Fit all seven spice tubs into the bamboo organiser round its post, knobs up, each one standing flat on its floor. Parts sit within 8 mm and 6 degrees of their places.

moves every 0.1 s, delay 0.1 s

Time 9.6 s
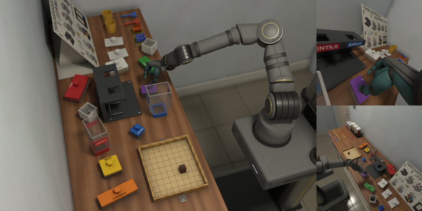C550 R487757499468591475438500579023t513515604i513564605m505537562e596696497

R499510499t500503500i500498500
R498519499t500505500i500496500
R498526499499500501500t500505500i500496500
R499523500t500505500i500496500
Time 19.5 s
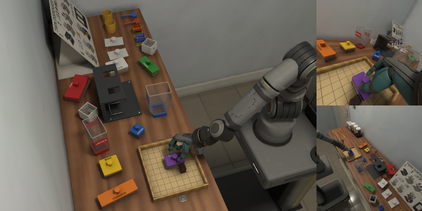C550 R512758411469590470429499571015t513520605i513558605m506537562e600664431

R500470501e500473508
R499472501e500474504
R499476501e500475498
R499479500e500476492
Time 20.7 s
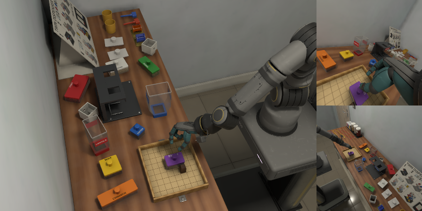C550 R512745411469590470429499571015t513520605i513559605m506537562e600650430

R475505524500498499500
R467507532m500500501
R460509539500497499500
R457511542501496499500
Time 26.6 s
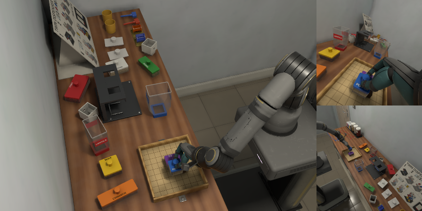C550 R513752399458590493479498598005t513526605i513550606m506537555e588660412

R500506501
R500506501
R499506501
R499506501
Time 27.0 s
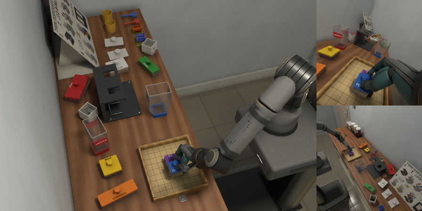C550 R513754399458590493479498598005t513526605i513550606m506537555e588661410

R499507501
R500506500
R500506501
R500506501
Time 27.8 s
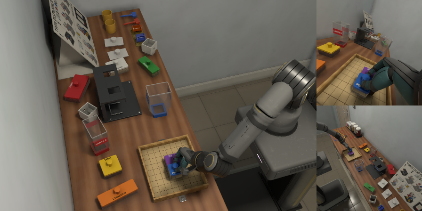C550 R513759399458590493479498598005t513526605i513550606m506537555e586663408

R500506501
R500506501
R499506502
R499506502
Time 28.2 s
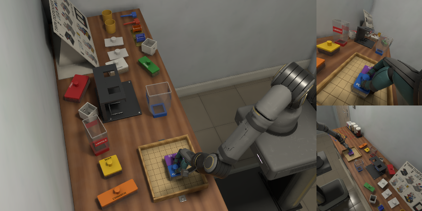C550 R513762399458590493479498598005t513526605i513550606m506537555e586664407

R499506502
R500505501
hold
hold
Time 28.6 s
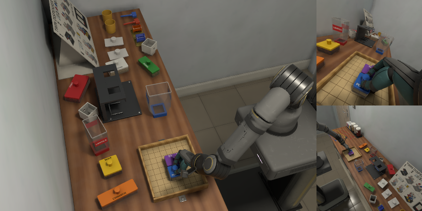C550 R513763399457590493479498598006t513525605i513551607m506537555e585665406

hold
Rt501504499i501496499
Rt499500500i500499500
Rt500499500i500501500
Rt500498500i500502500
Rt500498500i500502500
Rt500497500i500503500
Rt500493500i500508499m500500502
Rt500496500i500507499m500500504
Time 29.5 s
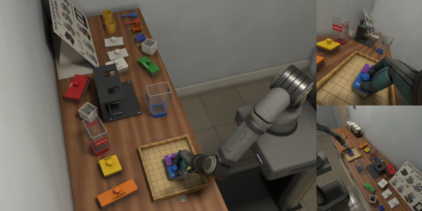C550 R513764399458590493479498598014t513520605i513556606m506537556e585665406

Ri500504499
Rt500501499m500500505
hold
hold
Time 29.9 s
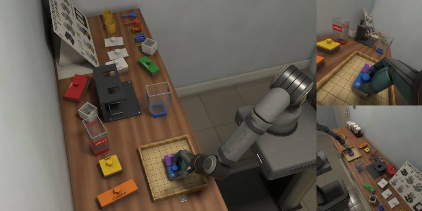C550 R513764399458590493479498598015t513520604i513559605m506537561e585665406

hold
R499500501
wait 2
R499490501t500494500i500505500
R499479503
R499464507
R498454513
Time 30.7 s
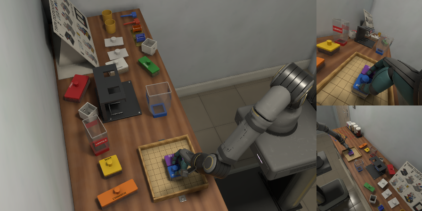C550 R513759400458590493479498598021t513516604i513563605m506537562e587662409

R495448523500501500500
R493449533501503500500
R491456544501504500500
R490465552500505500500
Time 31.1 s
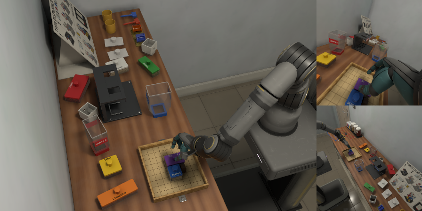C550 R511742408457590494481498598023t513515604i513564605m506537562e591654422

R488474558500506500500
R488482561500506500500
R487489563500507500500
R488494564500507501500
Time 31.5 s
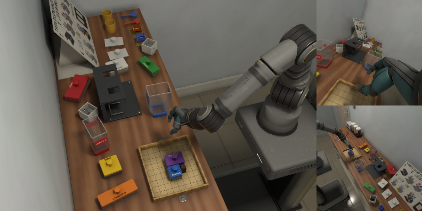C550 R507733428457590497487498599023t513515604i513564605m506537562e594650433

R487498564500508501500
R488500564500508501500
R487501564500508500500
R487501564500508500500e488504499
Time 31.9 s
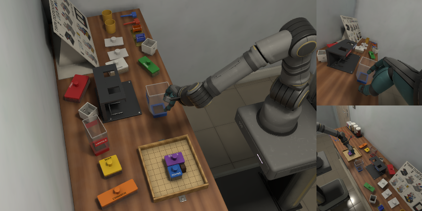C550 R503732451456590500497498600023t513515604i513564605m506537562e592650436

R487501564500508500500e484505496
R487500564500508501500
R488500564500508501500
R487500564500508501500
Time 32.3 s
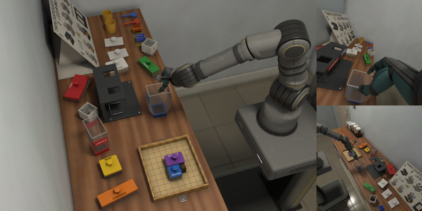C550 R498732474457590504507499600023t513515604i513564605m506537562e585653435

R487501564500507500500
R487501564500507500500
R488503564500507500500
R488506564500507501500e470516525
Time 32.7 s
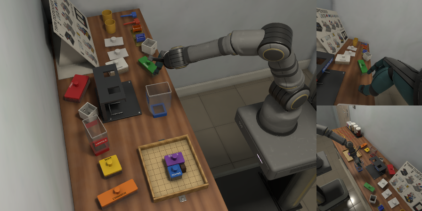C550 R494732497457590508516499599023t513515604i513564605m506537562e574657439

R488511563500506501500e472518534
R488516562500506501500e474521539
R489524558500505500500e475525540
R489531553500505500500e476529539
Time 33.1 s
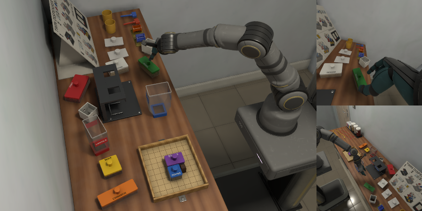C550 R490737520458590511524500597023t513515604i513564605m506537562e564664452

R491539542e478530533
R494542530500502501500
R496539517
R498532508
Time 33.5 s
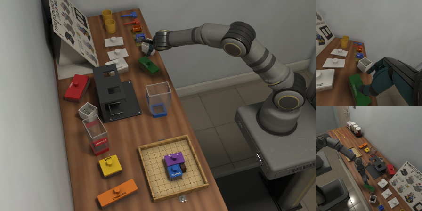C550 R487750535458590512528500596023t513515604i513564605m506537562e557675462

R498520503
R500511500
R500504499
hold
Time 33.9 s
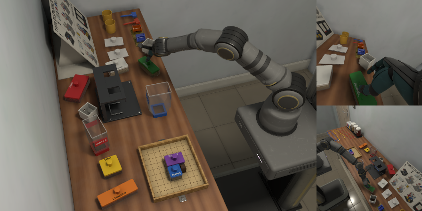C550 R487758536458590512528500596023t513515604i513564605m506537562e555678462

hold
hold
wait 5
R500508500t500505500i500495500
R500515501
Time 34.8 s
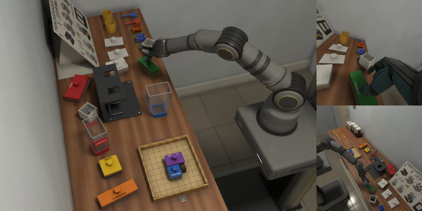C550 R487758536458590512528500596022t513515604i513563605m506537562e555678462

R500521501i500495500
R499518500t500504500i500495500
R500512500t500503500i500495500
Rt500503500i500495500
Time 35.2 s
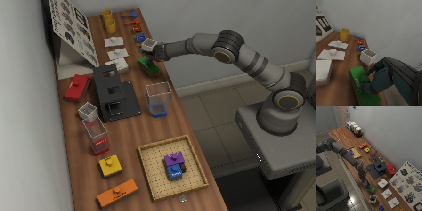C550 R487765536458590512527500596013t513520604i513556605m506537562e553682462

R500501500t500503500i500495500
Rt499504500i500495500
Ri500494500
Rt500504500i501494500
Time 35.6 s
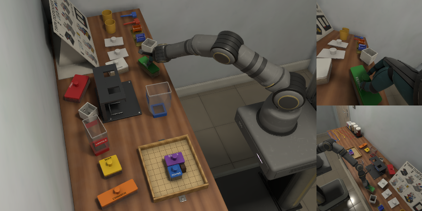C550 R487765536458590512528500596007t513524604i513551606m506537562e553682462

Rt500499500i500498499
Rt501504499i501495498
Rt501506498i501494497m500500497
Rt501507498i501494498
hold
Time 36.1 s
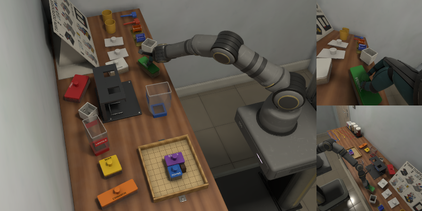C550 R487765536458590512528500596006t513524604i513549605m506537560e553682462

R500497500m500500497
R500490500
R500479500
R500464499m500500498
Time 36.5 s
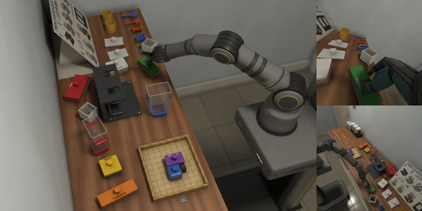C550 R487764536458590512527500596006t513525604i513549605m506537557e554680463

R501451499
R501440496e521472495
R502435492500499500500
R501435483500496500500
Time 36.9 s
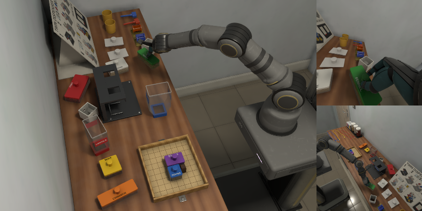C550 R487746535458590512528500596006t513525604i513549605m506537556e561671461

R503437476500494500500
R505444466500491500500
R506452456500490500500
R507465446500488500500
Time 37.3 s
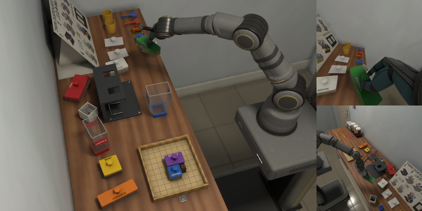C550 R488725526456590509520500598006t513525604i513549605m506537556e572660456

R508475440500487500500
R509487437500486500500
R509495435500485500500
R509502434500484500500
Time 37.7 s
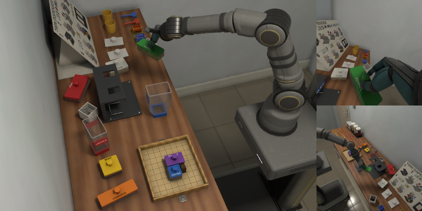C550 R492716502455589501502499600006t513525604i513549605m506537556e585652449

R508506434500484500500
R508507434500483500500
R508508435500483500500
R509508435500482500500
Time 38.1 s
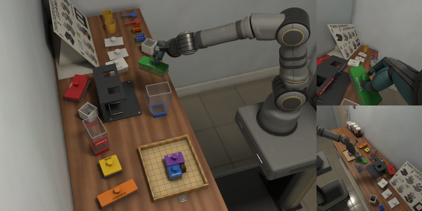C550 R494718481455589494484499599006t513525604i513549605m506537556e595649446

R509509435500483500500
R509509435500482500500
R508508434500482500500
R508508435500482500500
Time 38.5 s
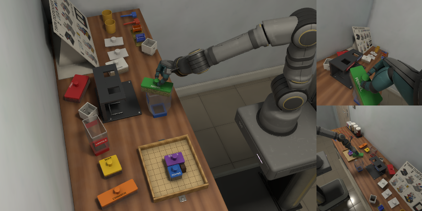C550 R498721457457589485463498593006t513525604i513549605m506537556e602649444

R508508435500483500500
R508508435499484500500
R508508435499484500500
R508510435499485500500
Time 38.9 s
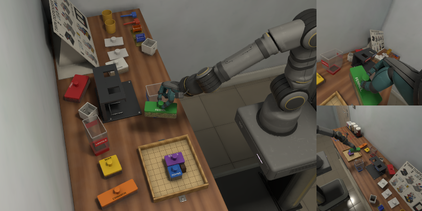C550 R501724433461589476444497583006t513525604i513549605m506537556e603648442

R508512436500485500500
R508515436500486500500
R507518437500487500500
R507524439500488500500
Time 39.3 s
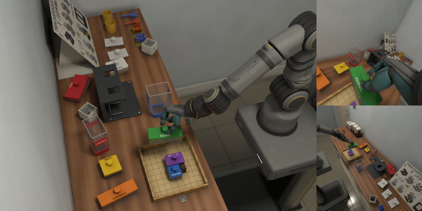C550 R504729410466589470430497572006t513525604i513549605m506537556e598649439

R507531444500489500500
R506537453500492500500
R505541464499495500500
R503538477499497500500
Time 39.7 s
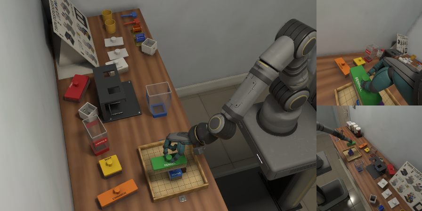C550 R507740391469589467422497563006t513525604i513549605m506537556e587653432

R501532489
R500520497
R500511500
R500504500
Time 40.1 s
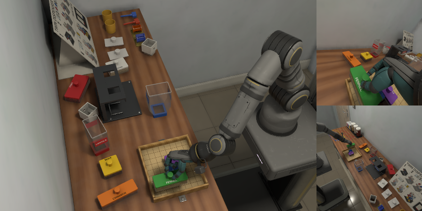C550 R507751386470589466421497561006t513525604i513549605m506537556e581656429

hold
hold
hold
hold
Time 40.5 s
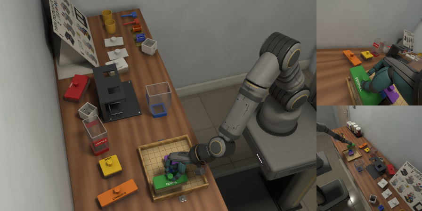C550 R508752386470589465421497561006t513525604i513549605m506537556e580656428

hold
R499499502
hold
hold
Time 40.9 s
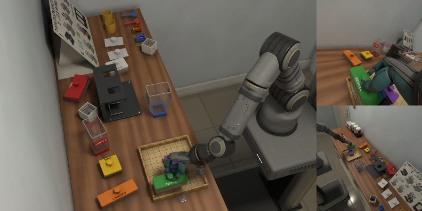C550 R507752386470589465421497561006t513525604i513549605m506537556e581656428

hold
R500500501
R500502501500501499500
R500504501
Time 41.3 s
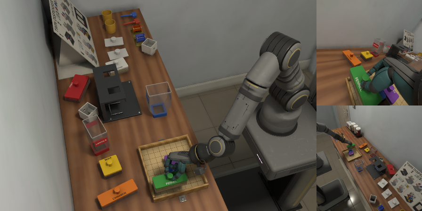C550 R507752386470589465421497562006t513525604i513549605m506537556e580656428

R499506501500501498500
R499506501
R499506501
R500506501
